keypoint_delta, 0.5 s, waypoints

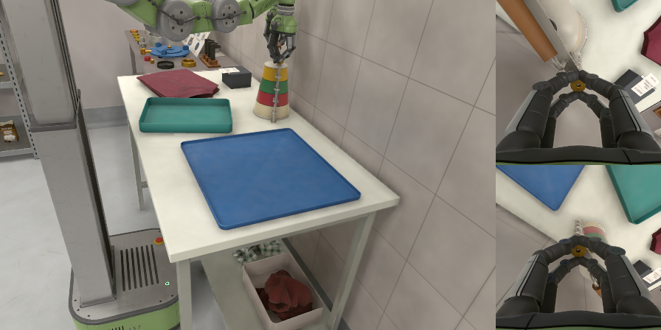R 140 345 1286, 0 100 0, -88 0 48, 0, tips 19 -4 146, 18 6 146, -18 5 147, -18 -3 145. L 134 344 1469, 0 100 0, -87 0 49, 0, tips 19 5 146, 18 -5 146, -18 -5 147, -18 5 147. Base. Camera 602, 3 53 84, 100 -6 0

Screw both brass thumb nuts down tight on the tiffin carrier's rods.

R500495501503500511498500486t500508496i500487494m500487493r500510495 L502495501491499486505499511t500488494i500518491m500518490r500482490 B500500500
